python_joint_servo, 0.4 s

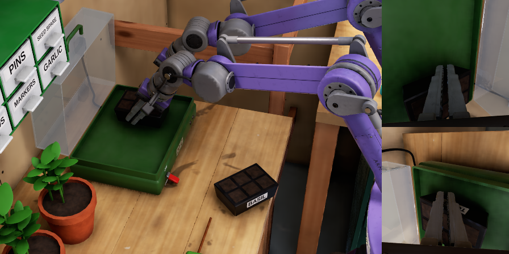R joints -4 25 103 2 47 -85, 665 -120 92, 57 7 -82, -82 5 -57, 6. L joints -16 29 101 -10 48 -69, 666 -3 92, 57 -7 -82, 82 5 57, 6. Torso joints 289. Camera 152 1106 1120, 23 -72 -66, -96 -29 -2
right.servo_j([-0.071, 0.435, 1.802, 0.033, 0.822, -1.489])
right.gripper.move(0.006)
left.servo_j([-0.287, 0.501, 1.769, -0.169, 0.837, -1.200])
left.gripper.move(0.006)
torso.move(0.289)

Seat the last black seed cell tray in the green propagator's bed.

right.servo_j([-0.080, 0.345, 1.707, 0.069, 0.826, -1.553])
right.gripper.move(0.008)
left.servo_j([-0.296, 0.387, 1.688, -0.217, 0.857, -1.116])
left.gripper.move(0.008)
